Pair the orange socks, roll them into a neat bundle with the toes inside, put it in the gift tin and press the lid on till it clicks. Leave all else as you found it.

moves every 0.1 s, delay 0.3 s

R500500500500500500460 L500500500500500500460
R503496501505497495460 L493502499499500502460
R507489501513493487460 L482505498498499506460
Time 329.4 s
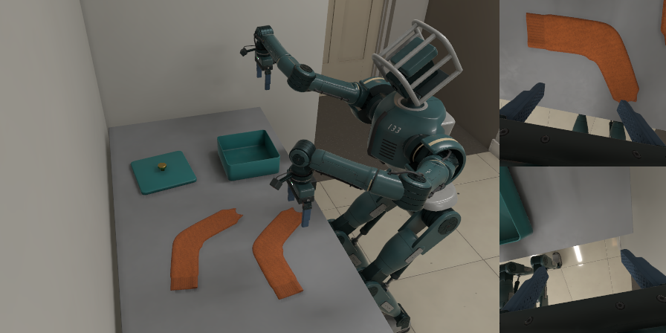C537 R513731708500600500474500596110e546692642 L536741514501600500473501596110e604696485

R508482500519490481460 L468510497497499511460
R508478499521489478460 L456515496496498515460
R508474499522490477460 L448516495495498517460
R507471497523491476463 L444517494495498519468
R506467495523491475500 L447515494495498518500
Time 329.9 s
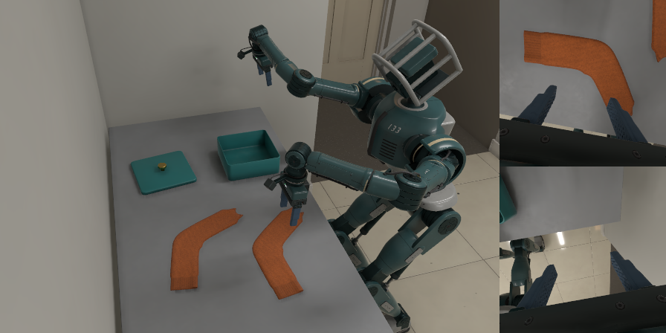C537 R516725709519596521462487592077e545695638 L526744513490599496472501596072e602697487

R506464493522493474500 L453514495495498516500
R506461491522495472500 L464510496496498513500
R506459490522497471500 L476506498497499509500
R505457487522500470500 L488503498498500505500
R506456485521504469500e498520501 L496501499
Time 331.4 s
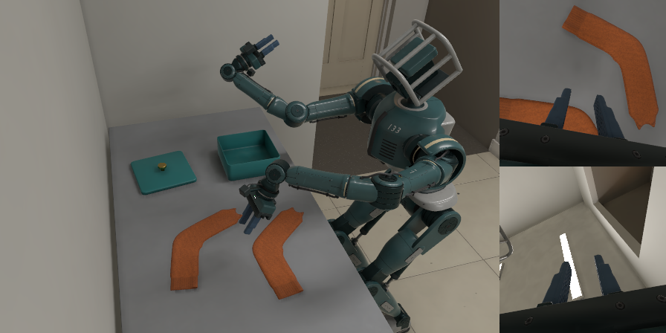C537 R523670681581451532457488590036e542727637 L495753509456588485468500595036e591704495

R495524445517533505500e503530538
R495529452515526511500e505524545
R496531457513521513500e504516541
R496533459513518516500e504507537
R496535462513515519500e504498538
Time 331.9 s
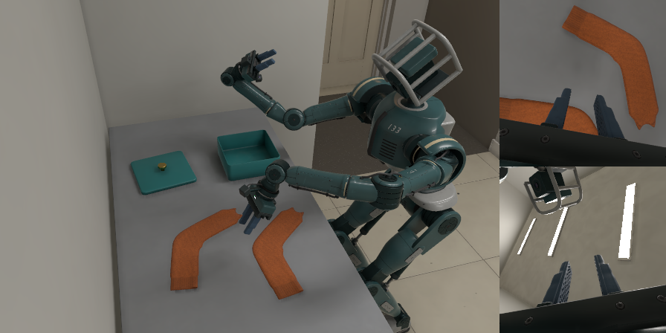C537 R521676649575447460520459589036e542740650 L495753509456588485468500595036e591704495

R496537464513513521500e503493533
R494538464513510523500e502487525
R493538464513507526500e498479519
R491540464514505529500e496475511
R488542464516502531500e494470502
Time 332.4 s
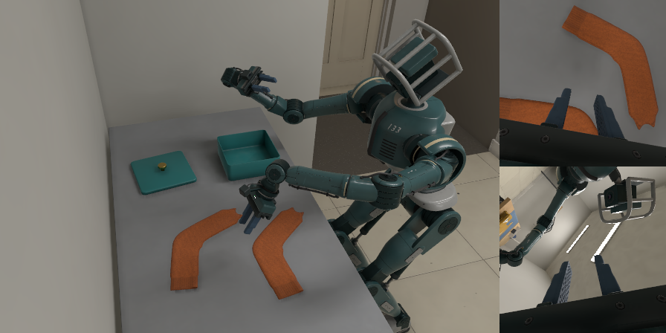C537 R518694628570484430557454568036e544743669 L495753509456588485468500595036e591704495

R486542464518498533500e493463495
R484541465520496533500e493462488
R482540467520494532500e494464482
R481538469520492530500e497467476
R481537471521491528500e497470469
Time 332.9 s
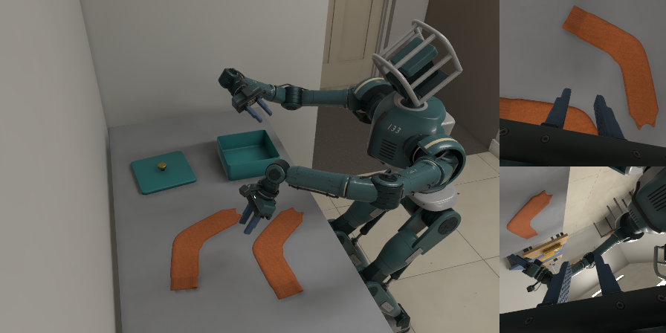C537 R512717608561541432579475556036e541729672 L495753509456588485468500595036e591704495

R481536473521490527500e500477467
R482534475520489526500e500485464
R483531476520488525500
R484528476519487524500
R484524477518486523500
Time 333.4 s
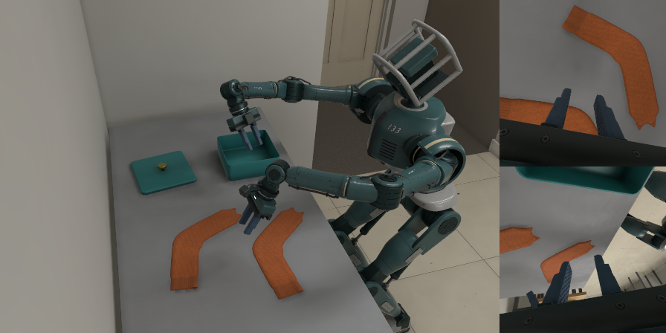C537 R503737592535587465577495563036e540713658 L495753509456588485468500595036e591704495

R486518481515488520500
R492509489509493512500
hold
hold
hold
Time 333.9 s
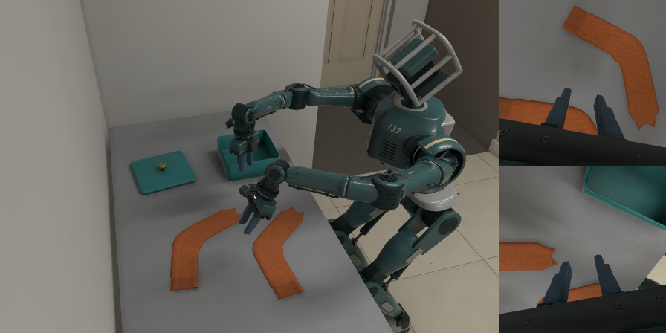C537 R495750582504600498563499578036e542709639 L495753509456588485468500595036e591704495

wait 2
B501502499
B502505497
B503510494
B505516491
B507521488
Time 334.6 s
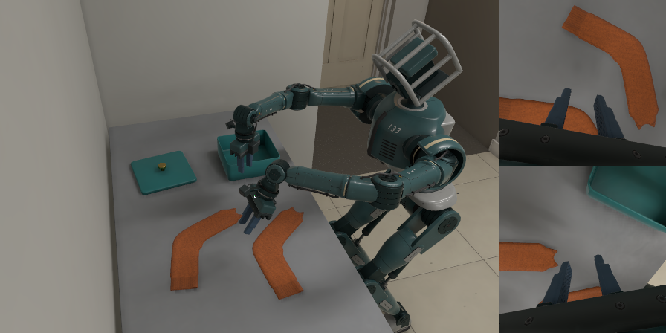C537 R495751581500600500561500579036e542709638 L495753509456588485468500595036e590704495

B509524486
B511528484
B512531482
B512534480
B513536479
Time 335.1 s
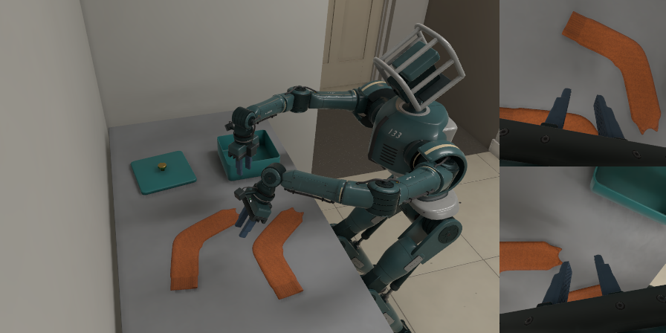C537 R494751578500600500564500577036e543709632 L492753506455588486471500596036e586704487

B513537478
B514537478
B514537478
B514536478
B513535479
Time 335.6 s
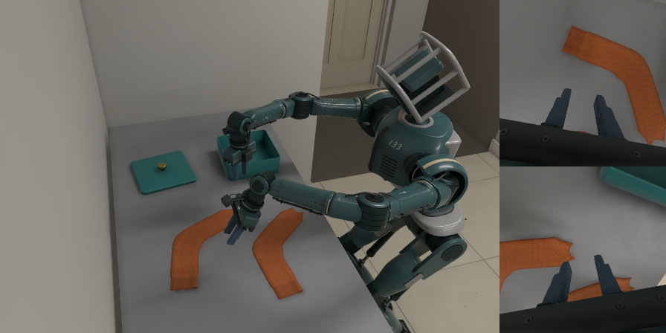C537 R490751570500600500569500572036e543709620 L483753498454588489478500597036e576704473

B512533481
B511531482
B510527484
B508523486
B506519489
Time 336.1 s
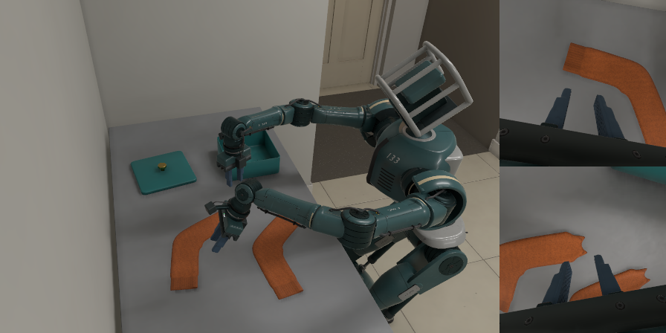C537 R485751561500600500575500566036e543709608 L472753490454588493486500599036e563704458

B505514492
B504509495
hold
hold
hold
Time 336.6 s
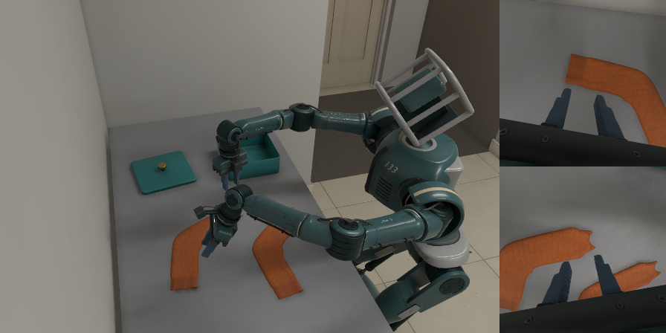C537 R483751556500600500578500562036e542709600 L466753486453588496491500600036e555704450

hold
hold
R499512499 L495511499
R499524498 L489523497
R498534497500501500500 L484533496
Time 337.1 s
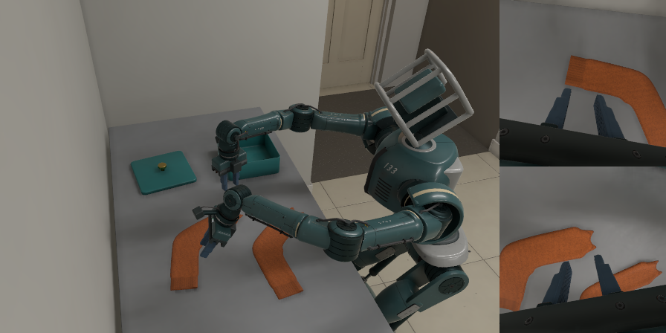C537 R482751556500600500578500562036e542709600 L466753486453588496491500600036e555704449

R497537497 L482536495
R498539496 L482537495
R498538496 L483537495
R498533497500501500500 L485532496500501501500
R498526498 L488525497
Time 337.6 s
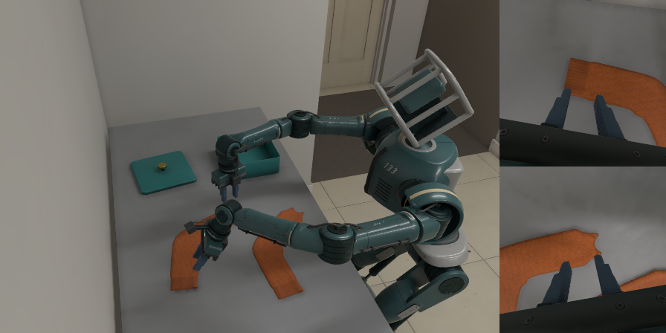C537 R481763555500600500579500562036e541715600 L460765485454589496491500600036e551711453

R499518498 L491517498
R500513499 L494511499
R500510500 L496509500
R500509500 L496509500
R499506500
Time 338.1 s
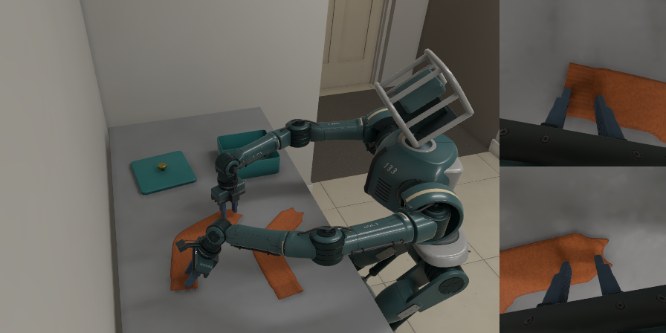C537 R481780553500600500579500561036e541723598 L452781483453588496492500600036e548721461

R499503500
L500509499
hold
R499502500500500500490 L500509500500500499490
R497502499500500500490 L500509502500500498490
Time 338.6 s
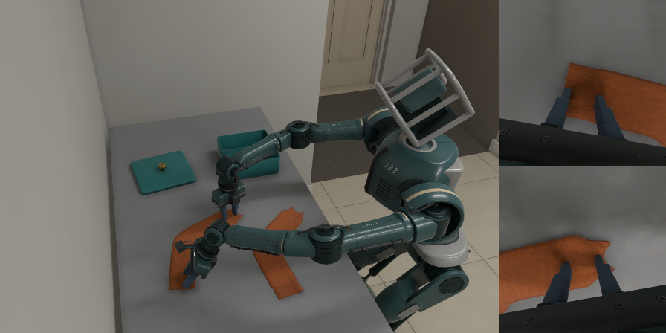C537 R481782554500600500579500561036e541725598 L451782483452588496492500600036e547722463

R496502498500500499490 L500508503500500498490
R496502497500500499490 L501508505501500499490
R496502496500500500490 L501508505501500499490
R496502497500500500492 L501507504500500499491
R495502497500500500493 L501507506500500499492
R495502497 L500507506
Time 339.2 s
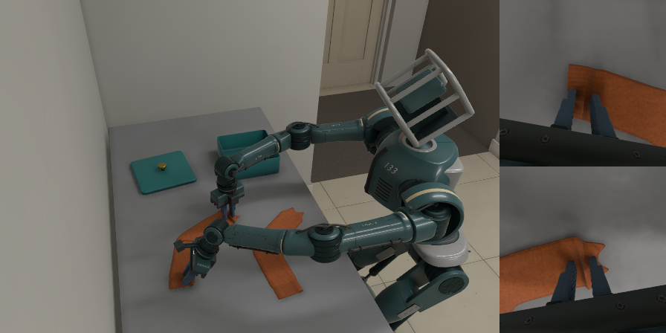C537 R480783553500600500579500561020e541725595 L450782483452588496492500600022e547723465

R496502497500500500495 L500506506500500498495
hold
hold
R499502499
hold
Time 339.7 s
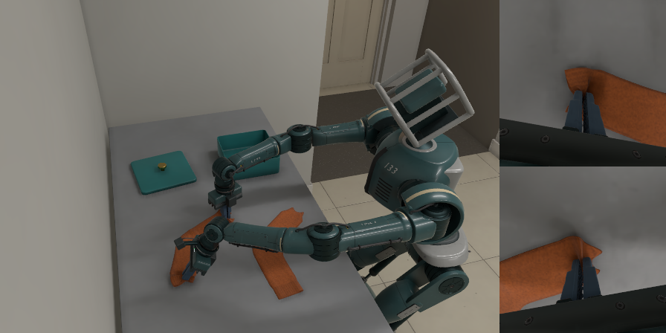C537 R478783551500600500580500561004e541725591 L450782486452588496492500600003e547723466

hold
hold
R499488499 L501493501
R500474499 L502478501
R502462499 L502463500
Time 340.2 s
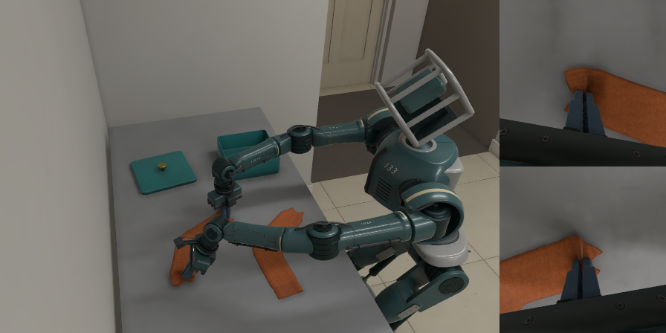C537 R477783551500600500580500561003e542725590 L450782486453588496492500600003e546723467

R505458500 L505457499
R510460501500498500500 L514459499500498500500
R518466501501495499500 L525464497500496500500
R524473500500493499500 L538472496500493500500
R527480500500492499500 L547479495501492500500
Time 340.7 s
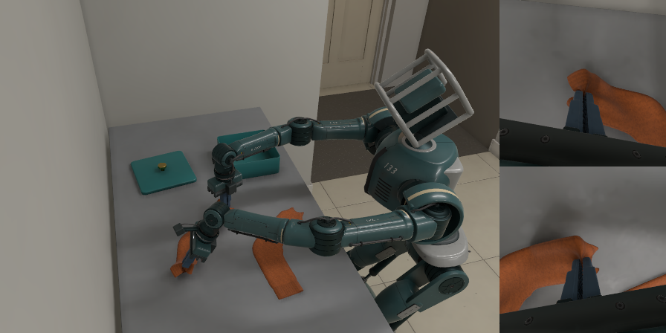C537 R479767551499600500579501561003e541718592 L452767486453588496492500600003e547716464

R530485501500491500500 L551484495501491499500
R532487500500491500500 L551486495500491499500e523481470
R532488500500491499500 L552487495500491499500
R531488500500491499500 L552487495500491499500
R532490500500491499500 L552488494500491499500
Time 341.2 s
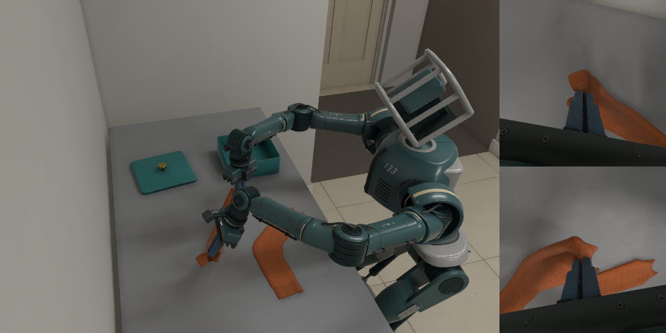C537 R492754551499600500570500571003e542712605 L474754484454588490479499598003e557704445

R531493500500492499500e504493515 L552491495500491499500
R530502500500494499500e504493514 L547501495500493499500
R530511499500495500500e504498515 L540513496500496499500
R527522498 L532524496500498499500
R524529498 L526531497
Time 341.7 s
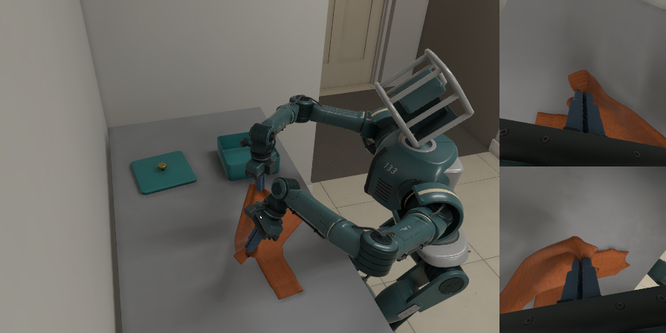C537 R509749551500600500558500581003e543709616 L501748482455588483464500593003e569697432

R522531498 L522532497
R521529498 L521530498
R520526497 L520527498
R519524498 L519525498
R517523498 L517523498e503507497
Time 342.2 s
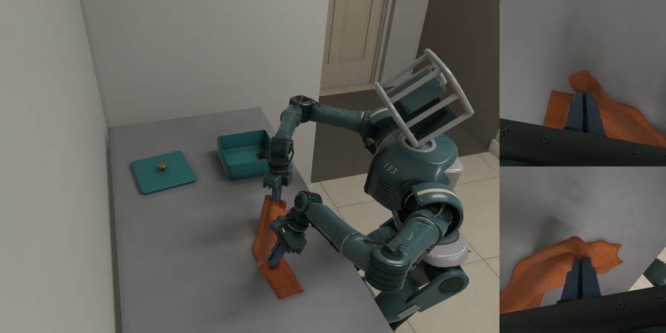C537 R522760551499600500556500583003e544713622 L516760480457588482462500592003e575702426

R514522499 L514522498
R510520499 L510520499
R506518499 L506519499
R504517500 L503517500
R502515500 L503515500
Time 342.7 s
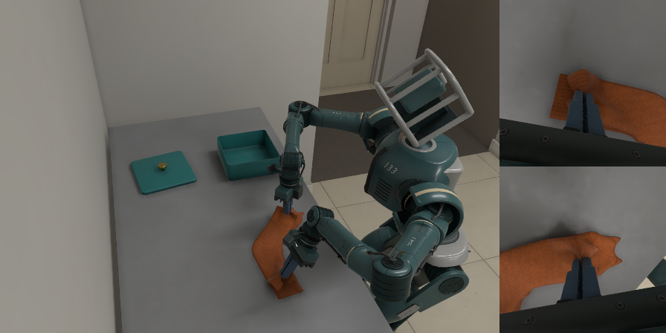C537 R531773550500600500556500583003e545719623 L525773480457588482462500592003e578707423

R501509500 L502509500
hold
hold
hold
R501501502500500500535 L500501498500499500535
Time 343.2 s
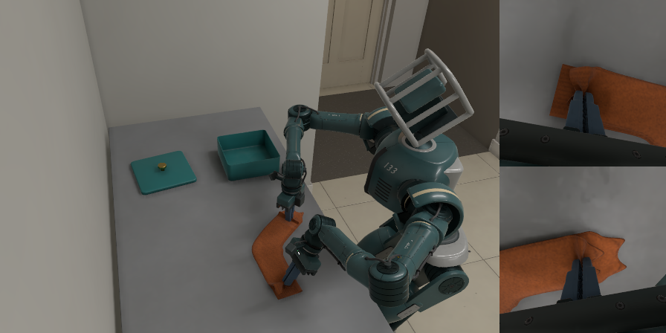C537 R533781550500600500556500583003e545723624 L527781479457588482462500592003e577711422

R502501503 L501501496
R503501504 L502501495
R503501504 L502500495
R503501504 L502501495
R503501504 L502501495
R503501504 L502501495
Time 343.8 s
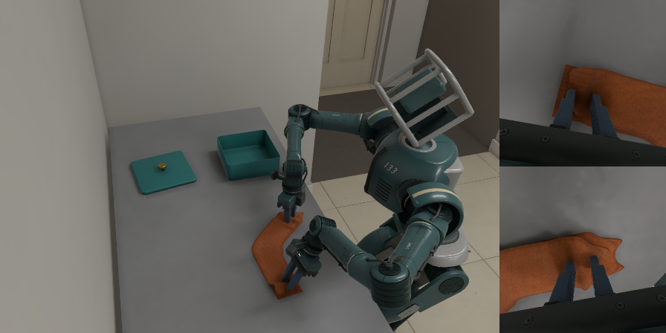C537 R534782551500600500556500583028e545723625 L528781478457588482461500592028e578711422

R502499504 L501499495
R502488503 L501494497
R500476502 L500486499
R497466501 L500475500
R493463501500501500500 L499468502500501500500
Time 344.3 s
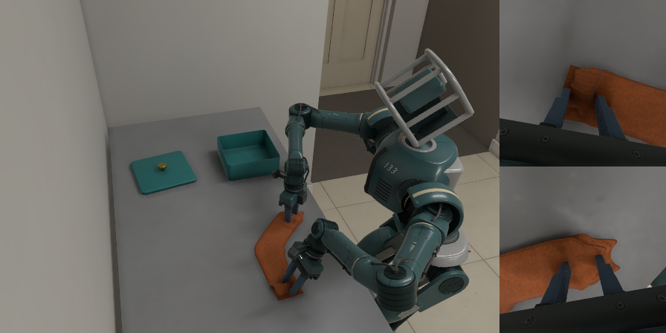C537 R535782552500600500556500583039e546724627 L529781476457588482461499592038e581712420

R484466502499507500500 L494468508502505501500e505487499
R475473504499514501500 L488473514504509503500e503488501
R465481506499521503500 L484485519505513505500
R458486507498524504500 L482495523505516505500
R454489508498526504500 L480500526506517506500
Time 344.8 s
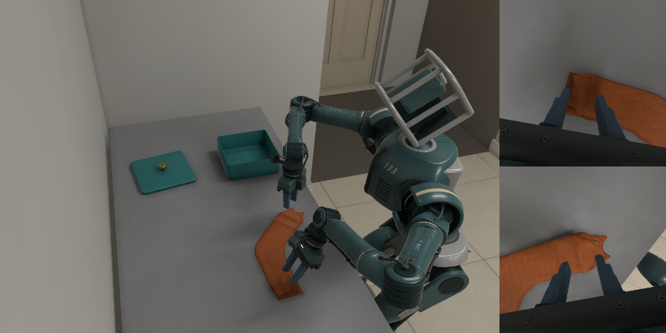C537 R534767553499600500557501582038e546716628 L528770476456588483462499593038e583707419

R453490508498526503500 L479500528507518508500
R454491508498526503500 L480498529506520510500
R458493508498524504500 L480496529506521511500
R470499506499516503500 L481494530506521513500
R482505503499508502500 L482492529506521514500
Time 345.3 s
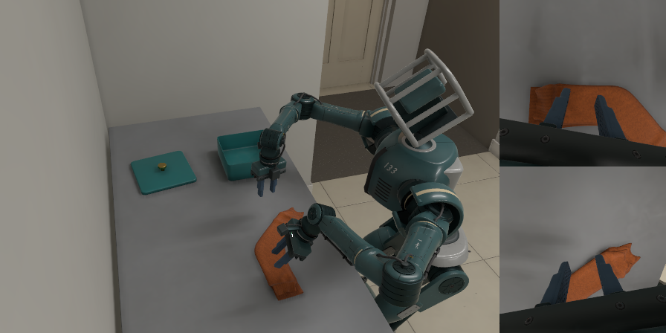C537 R510757557494600498587506548038e546712626 L518764489446584507492486599038e582707420

R492506501 L485490529505521515500
R497503501500501501500 L486489527505520516500e496504503
L489488526504519517500
L491488523504518517500
L494488521503517516500
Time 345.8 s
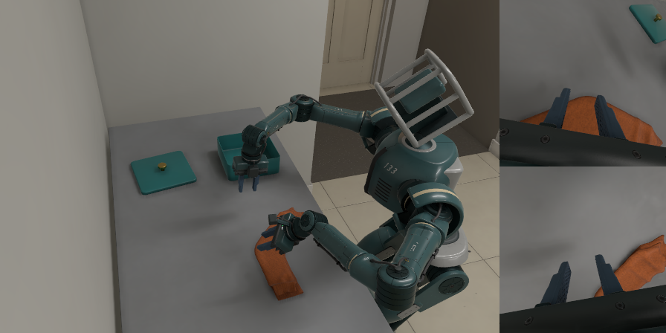C537 R496757560490599497596510524038e545712622 L508761505437567538533480592038e580711420

L495488518503516516500
L497489516503514516500
L499490513503512515500
L500491511502510512500
L500492509501508511500
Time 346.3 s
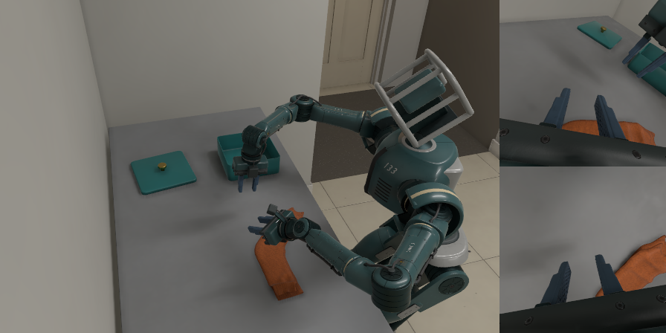C537 R496757560490599498597511524038e545712622 L504755517436545563566490574038e578714421

L500495505501505507500
hold
hold
hold
B499499501
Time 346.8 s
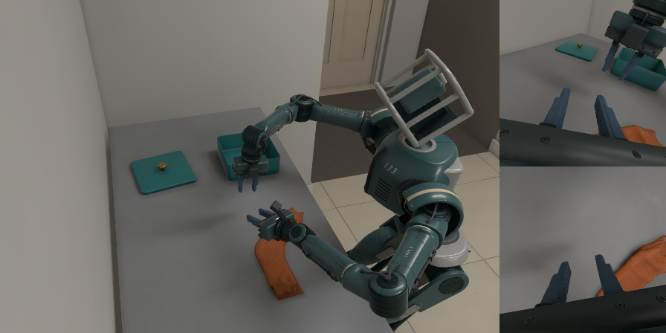C537 R496757560490599498596511524038e545712622 L503750522440529575578503562038e578719421

B498496505
B495492510
B492488515
B489484520
B487481525
B485477529
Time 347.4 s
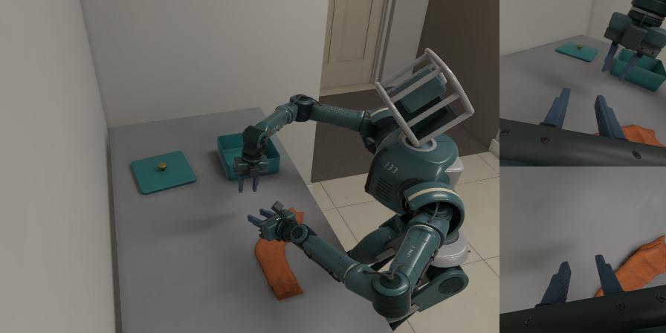C537 R497757559490599497596511525038e544712623 L505750522439529574578503563038e581719422

B484474534
B482470538
B480468541
B478465544
B477463547
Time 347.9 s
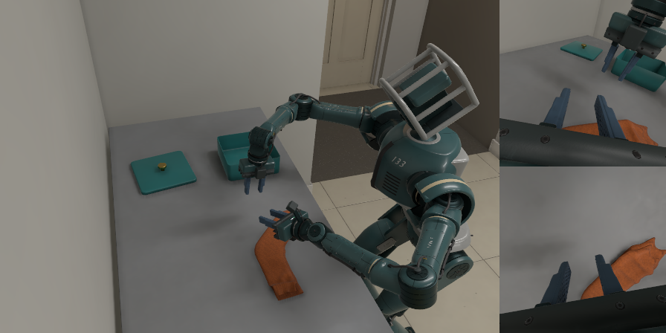C537 R502757557490599497593511534038e544712625 L514750521432529568571503570038e599719428

B476462548
R500500500 B476461549
B475460551
B475459552
B475460551
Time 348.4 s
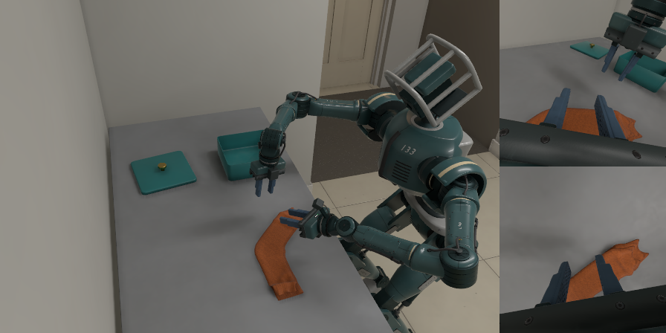C537 R512757555491599495586511549038e542712628 L529750521422529556559503581038e629719444

B476460550
B477461549
B477463548
B478465545
B479467542
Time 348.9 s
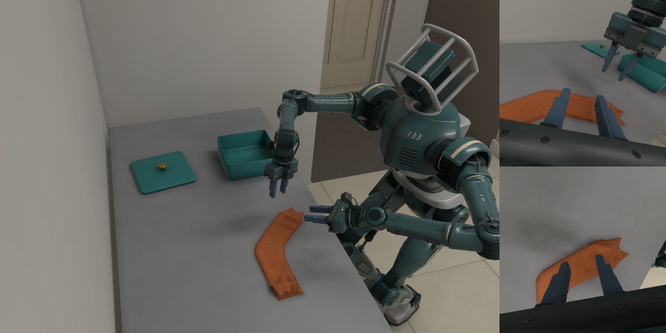C537 R523757555492599493575511565038e539712632 L547750524413529540542503591038e659719467

B481469539
B482472536
B484476531
B486479527
B489483522
